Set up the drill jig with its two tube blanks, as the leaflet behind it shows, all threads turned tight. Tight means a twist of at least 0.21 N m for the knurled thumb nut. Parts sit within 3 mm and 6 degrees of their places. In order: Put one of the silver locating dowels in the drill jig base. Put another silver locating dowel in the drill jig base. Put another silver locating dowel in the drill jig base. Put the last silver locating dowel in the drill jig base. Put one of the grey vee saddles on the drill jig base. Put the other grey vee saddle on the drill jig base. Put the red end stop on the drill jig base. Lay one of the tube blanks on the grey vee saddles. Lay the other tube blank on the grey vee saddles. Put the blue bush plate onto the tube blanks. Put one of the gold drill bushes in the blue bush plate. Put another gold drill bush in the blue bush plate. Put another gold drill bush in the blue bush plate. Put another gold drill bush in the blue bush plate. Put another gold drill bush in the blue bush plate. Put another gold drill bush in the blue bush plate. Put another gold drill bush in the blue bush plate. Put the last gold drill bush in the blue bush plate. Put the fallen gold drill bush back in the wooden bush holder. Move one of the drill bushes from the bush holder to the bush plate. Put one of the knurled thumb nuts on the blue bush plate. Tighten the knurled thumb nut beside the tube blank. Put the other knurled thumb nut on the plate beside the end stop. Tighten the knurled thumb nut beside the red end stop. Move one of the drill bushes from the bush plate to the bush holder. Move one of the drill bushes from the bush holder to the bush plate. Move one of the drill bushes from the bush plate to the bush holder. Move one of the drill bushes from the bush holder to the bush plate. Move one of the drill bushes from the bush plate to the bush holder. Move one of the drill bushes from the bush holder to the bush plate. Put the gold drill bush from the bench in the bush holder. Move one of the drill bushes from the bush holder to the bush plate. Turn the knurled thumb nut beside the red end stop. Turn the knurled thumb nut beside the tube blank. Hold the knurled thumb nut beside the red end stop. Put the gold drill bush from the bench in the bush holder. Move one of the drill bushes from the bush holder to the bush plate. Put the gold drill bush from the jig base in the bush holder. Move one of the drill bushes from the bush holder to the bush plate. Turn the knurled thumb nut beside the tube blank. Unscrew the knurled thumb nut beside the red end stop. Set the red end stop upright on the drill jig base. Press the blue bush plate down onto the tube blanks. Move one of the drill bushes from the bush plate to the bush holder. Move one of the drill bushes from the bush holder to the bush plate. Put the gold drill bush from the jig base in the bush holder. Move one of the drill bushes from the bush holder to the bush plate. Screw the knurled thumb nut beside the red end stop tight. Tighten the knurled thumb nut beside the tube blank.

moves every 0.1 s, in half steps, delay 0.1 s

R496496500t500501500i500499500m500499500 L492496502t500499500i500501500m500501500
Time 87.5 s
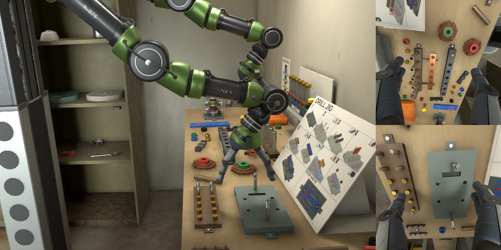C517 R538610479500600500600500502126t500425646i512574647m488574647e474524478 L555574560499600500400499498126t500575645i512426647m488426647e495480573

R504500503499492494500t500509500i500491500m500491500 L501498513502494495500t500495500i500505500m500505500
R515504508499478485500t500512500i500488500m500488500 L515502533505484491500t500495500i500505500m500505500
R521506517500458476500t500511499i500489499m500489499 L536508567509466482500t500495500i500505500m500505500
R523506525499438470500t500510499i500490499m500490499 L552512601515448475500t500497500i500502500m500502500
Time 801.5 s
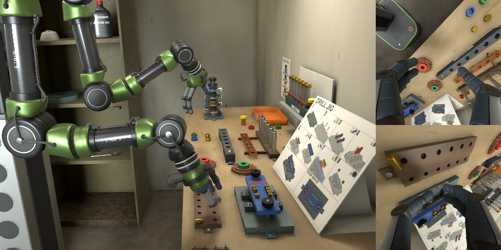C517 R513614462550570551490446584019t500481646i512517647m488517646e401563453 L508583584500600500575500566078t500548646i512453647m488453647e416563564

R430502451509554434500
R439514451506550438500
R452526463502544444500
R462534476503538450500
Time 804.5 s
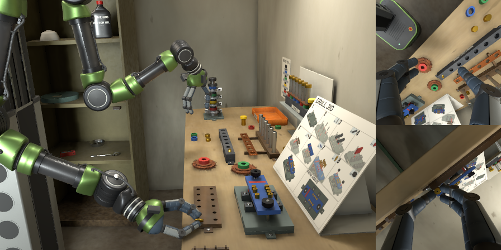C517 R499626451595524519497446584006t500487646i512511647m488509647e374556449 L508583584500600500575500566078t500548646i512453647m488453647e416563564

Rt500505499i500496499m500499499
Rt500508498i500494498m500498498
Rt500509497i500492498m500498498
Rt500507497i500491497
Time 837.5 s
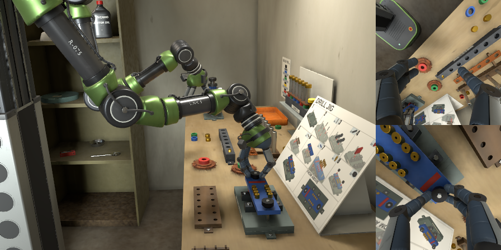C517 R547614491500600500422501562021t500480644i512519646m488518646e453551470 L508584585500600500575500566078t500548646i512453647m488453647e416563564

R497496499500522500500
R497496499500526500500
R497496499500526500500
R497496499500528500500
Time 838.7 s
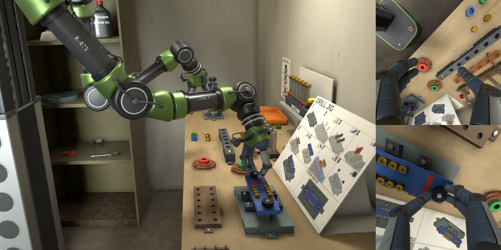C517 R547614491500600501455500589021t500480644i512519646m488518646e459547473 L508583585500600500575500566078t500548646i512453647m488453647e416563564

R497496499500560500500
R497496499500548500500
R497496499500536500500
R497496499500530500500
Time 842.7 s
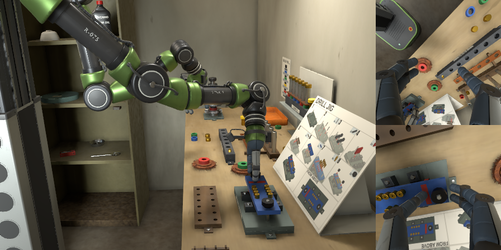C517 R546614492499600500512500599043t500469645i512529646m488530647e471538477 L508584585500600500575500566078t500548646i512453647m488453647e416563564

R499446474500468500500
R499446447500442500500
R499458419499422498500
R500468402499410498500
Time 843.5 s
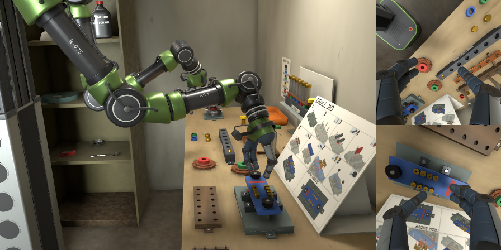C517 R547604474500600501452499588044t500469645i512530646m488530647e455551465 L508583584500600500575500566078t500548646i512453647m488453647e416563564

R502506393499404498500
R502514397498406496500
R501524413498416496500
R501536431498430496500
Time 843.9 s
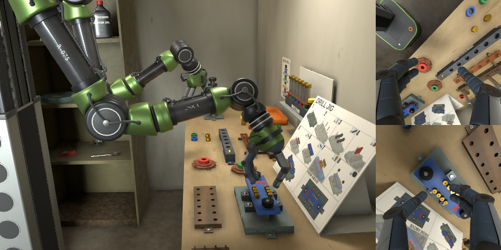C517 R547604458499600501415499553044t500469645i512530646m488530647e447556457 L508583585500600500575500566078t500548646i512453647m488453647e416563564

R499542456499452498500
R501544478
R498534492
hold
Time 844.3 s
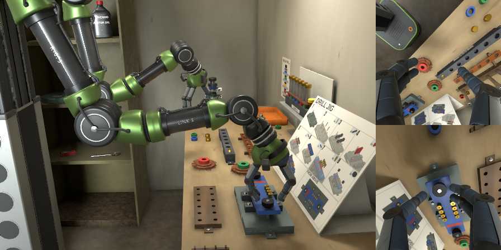C517 R548610449500600500403500525044t500469645i512530646m488530647e444557453 L508583584500600500575500566078t500548646i512453647m488453647e416563564

R497508499
hold
hold
hold
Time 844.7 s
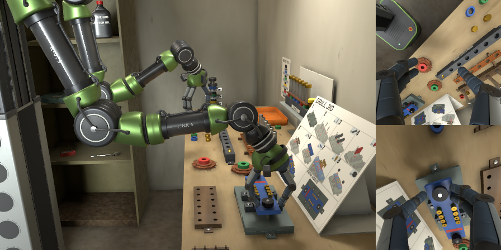C517 R548613449500600500403500523044t500469645i512530646m488530647e444557452 L508583584500600500575500566078t500548646i512453647m488453647e416563564

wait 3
R500500500
hold
hold
R498498501
hold
hold
Rt500505500i500496500m500494499
hold
Rt500505500m500495500
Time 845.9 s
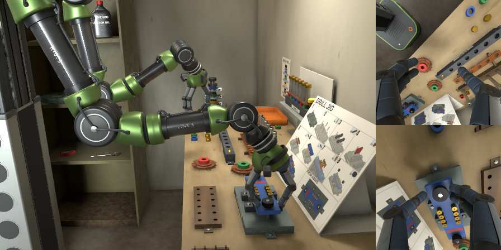C517 R548613449500600500403500523042t500470645i512529646m488529647e444557453 L508583584500600500575500566078t500548646i512453647m488453647e416563564

Rt500505500i500496500m500496500
Rt500504500m500496500
Rt500504500i500496500m500495500
Rt500504500i500501500m500496500
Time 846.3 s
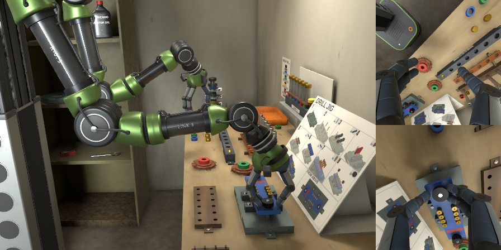C517 R548613449500600500403500523030t500477645i512525646m488523646e444557453 L508583584500600500575500566078t500548646i512453647m488453647e416563564

Rt500504500m500501500
Rt500504500
Rt500504500
Rt500505498i500496499m500494498
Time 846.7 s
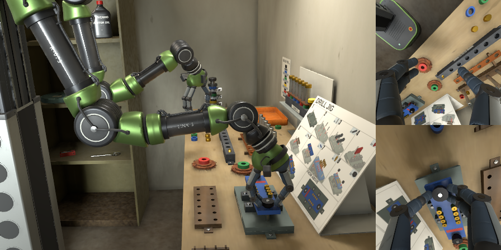C517 R548613449500600500403500523026t500481645i512525646m488523647e444557453 L508583584500600500575500566078t500548646i512453647m488453647e416563564

Rt500510496i500491498m500489497
Rt500511495i500490498m500489497
Rt500513495i500490498m500488497
Rt500516493i500488497m500487496
Rt500517492i500487496m500486495
Rt500518492i500486496m500485495
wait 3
R496496500499508498500
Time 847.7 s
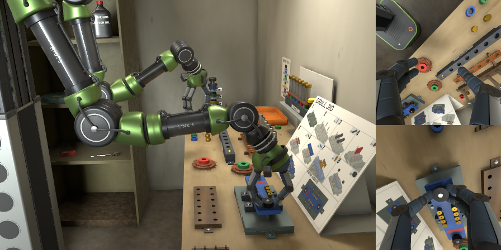C517 R548613449500600500403500523021t500483644i512523646m488520646e444557453 L508583584500600500575500566078t500548646i512453647m488453647e416563564

R494496501499516498500
R494496501499530498500
R493496499500542500500t500520491i500484495m500483494
R494496501500556500500t500523489i500483494m500481493
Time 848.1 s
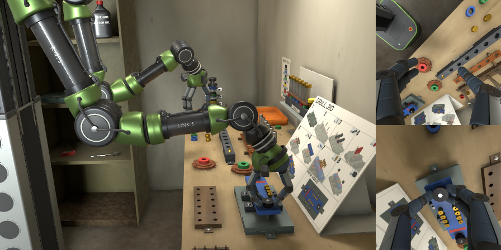C517 R548613449501600500405501532021t500483644i512522646m488520646e444557453 L508584584500600500575500566078t500548646i512453647m488453647e416563564

R494496501500566500500t500525487i500481493m500480492
R496496500500574500500m500480493
R496496500500576500500t500525488i500482494m500481493
R496496500500566500500
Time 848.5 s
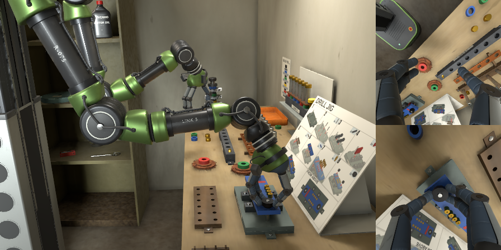C517 R548613449500600500421500561020t500483644i512521646m488519646e446556454 L508583584500600500575500566078t500548646i512453647m488453647e416563564

R496496500499550498500
R495496503499538498500
R495496503500532500500
R496496502500530500500
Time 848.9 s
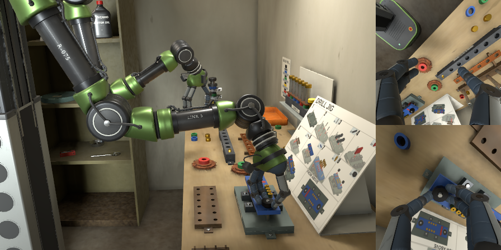C517 R547613449501600500440501580020t500483644i512521646m488519646e449555455 L508583584500600500575500566078t500548646i512453647m488453647e416563564

R496496502500528500500
R495496503500528500500
R495496503500528500500
R495496503500528500500
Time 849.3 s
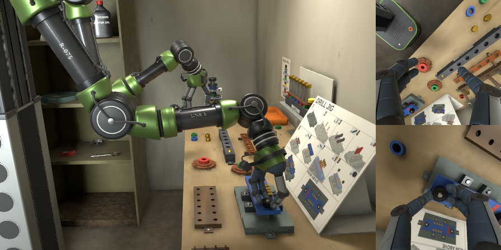C517 R547613449501600500451500587020t500483644i512521646m488519646e452554456 L508583584500600500575500566078t500548646i512453647m488453647e416563564

R495496503500528500500
R496496502500528500500
R495496503500528500500
R495496503500528500500
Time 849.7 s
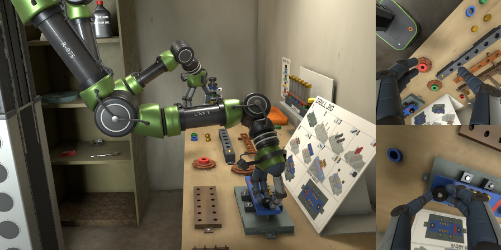C517 R547613448501600500464500593020t500483644i512522646m488519646e454553457 L508583584500600500575500566078t500548646i512453647m488453647e416563564

R495496503500530500500
R495496503500530500500
R495496503500530500500
R496498502500498500500
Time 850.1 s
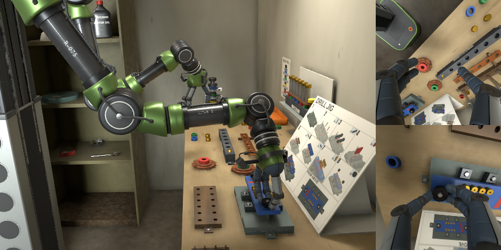C517 R547613448501600500478500597020t500483644i512522646m488519646e456551457 L508583584500600500575500566078t500548646i512453647m488453647e416563564

hold
hold
hold
hold
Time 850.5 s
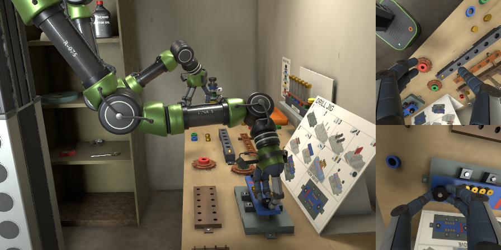C517 R547613448501600500475500597020t500483644i512522646m488519646e456551457 L508583584500600500575500566078t500548646i512453647m488453647e416563564

Rt500521490i500484494m500484494
Rt500509497i500493498m500493498
Rt500499500i500501500m500501500
Rt500498500i500502500m500502500
Rt500498500i500503500m500503500
R497498499t500497500i500504500m500504500
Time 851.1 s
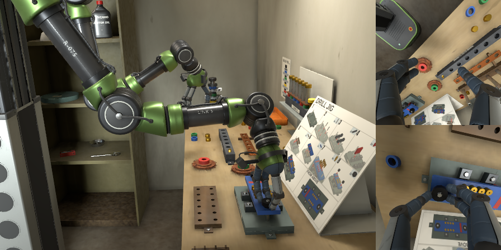C517 R547613449501600500475500597025t500480645i512524646m488521646e456551457 L508583584500600500575500566078t500548646i512453647m488453647e416563564

Rt500488500i500510500m500510500
Rt500477500i500518500m500518500
Rt500475500i500522500m500523500
Rt500483500i500515500m500517500
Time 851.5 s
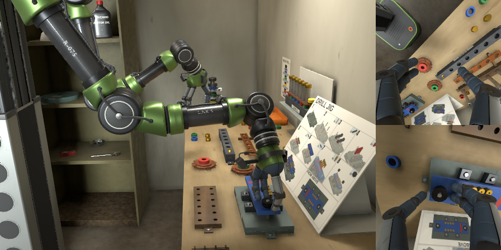C517 R547613449501600500475500597055t500463645i512537646m488534647e456551457 L508583584500600500575500566078t500548646i512453647m488453647e416563564

hold
Ri500508500
Ri500509500
Ri500510500
Ri500511500
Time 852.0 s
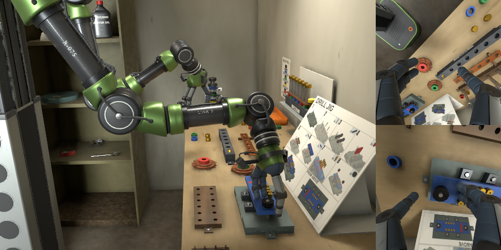C517 R547613448501600500475500597076t500451645i512543647m488547646e456551457 L508583584500600500575500566078t500548646i512453647m488453647e416563564

Ri500511500
R497498504i500512499
R497482504i500513499
R495458504500496500500i500513499
R486426504500484500500i500513499
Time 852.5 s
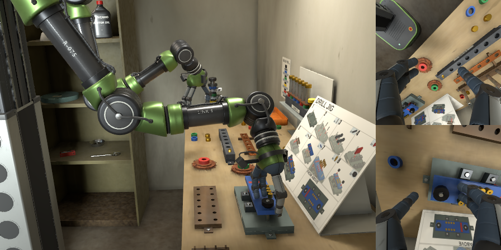C517 R547612448500600500475500597077t500451645i512545647m488547646e456551457 L508583584500600500575500566078t500548646i512453647m488453647e416563564

R473398504500468500500i500511499
R448392502500456500500i500499500
R427398499500450500500i500493501
R413420499500452500500i500492501
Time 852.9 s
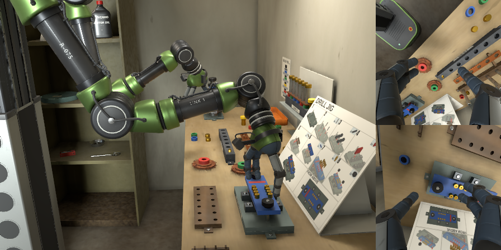C517 R543598449501600500460500591082t500451645i512555646m488547646e452554456 L508584585500600500575500566078t500548646i512453647m488453647e416563564

R412442497500458500500
R424464498500466500500
R442478499500474500500
R462488500
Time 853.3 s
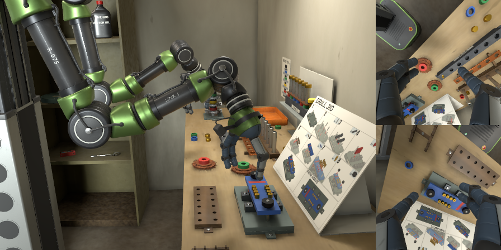C517 R531589449501600500441500580079t500451645i512548647m488547646e439559455 L508583584500600500575500566078t500548646i512453647m488453647e416563564

hold
R489498501
hold
hold
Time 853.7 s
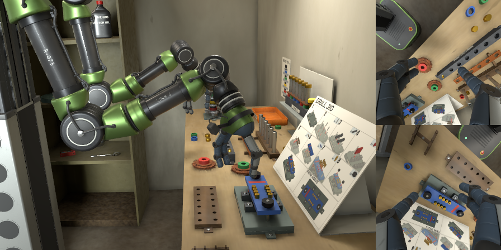C517 R527588449501600500437500577079t500451645i512548647m488547646e434560455 L508584584500600500575500566078t500548646i512453647m488453647e416563564

hold
hold
hold
hold
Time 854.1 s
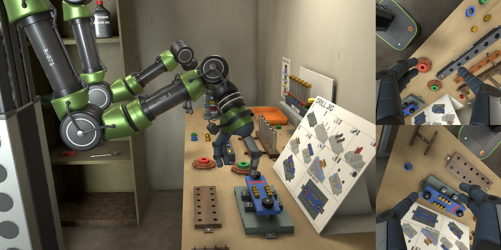C517 R527588449501600501437500577079t500451645i512548647m488547646e434560455 L508583584500600500575500566078t500548646i512453647m488453647e416563564

hold
hold
hold
hold
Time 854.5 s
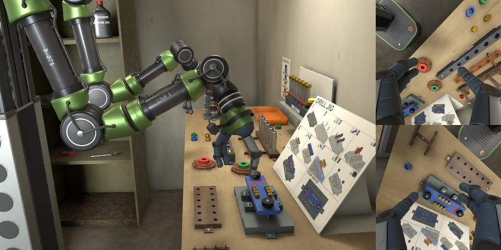C517 R527588449501600501437500577079t500451645i512548647m488547646e434560455 L508583584500600500575500566078t500548646i512453647m488453647e416563564

done
